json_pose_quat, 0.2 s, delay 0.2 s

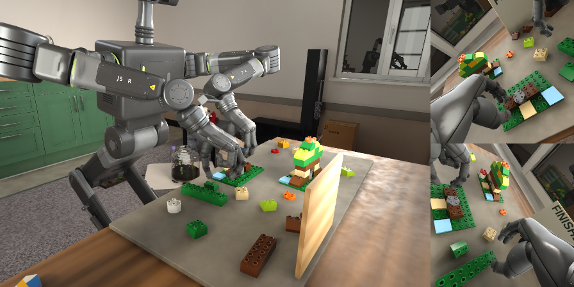R 510 -170 831, 0 0 -100, 76 65 0, 41, tips 15 19 124, 24 74 125, 7 74 125, -10 41 66, -21 40 59. L 442 29 814, 0 0 -100, -100 -1 0, 20, tips 15 -31 125, 24 -63 126, 7 -69 129, -10 -40 66, -21 -39 59. Base. Camera 880 -691 1117, -57 76 -31, 80 60 1
{"right": {"position": [0.510, -0.170, 0.831], "rotation": [0.001, 0.417, 0.909, 0.001], "gripper": 0.041, "thumb": [0.015, 0.019, 0.124], "index": [0.024, 0.074, 0.125], "middle": [0.007, 0.074, 0.125], "ring": [-0.010, 0.041, 0.066], "little": [-0.021, 0.040, 0.059]}, "left": {"position": [0.442, 0.029, 0.814], "rotation": [0.001, -0.710, 0.705, 0.002], "gripper": 0.020, "thumb": [0.015, -0.031, 0.125], "index": [0.024, -0.063, 0.126], "middle": [0.007, -0.069, 0.129], "ring": [-0.010, -0.040, 0.066], "little": [-0.021, -0.039, 0.059]}, "base": [0.000, 0.000, 0.000]}

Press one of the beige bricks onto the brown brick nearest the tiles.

{"right": {"position": [0.512, -0.168, 0.829], "index": [0.024, 0.075, 0.125], "middle": [0.007, 0.075, 0.125]}, "left": {"position": [0.532, 0.008, 0.850], "rotation": [0.000, -0.752, 0.659, 0.000], "gripper": 0.041, "thumb": [0.015, -0.019, 0.125], "index": [0.024, -0.074, 0.126], "middle": [0.006, -0.075, 0.125]}}
